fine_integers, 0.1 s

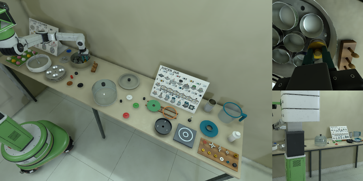R 804 -161 881, 0 0 -100, 47 -88 0, 26. Base. Camera -107 -1141 1977, 57 24 -79, 44 -90 4
80383,-16141,88105,30465,7610,21,2626,0,0,0

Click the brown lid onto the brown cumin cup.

80374,-16184,88631,30463,7610,27,3148,-2,20,1
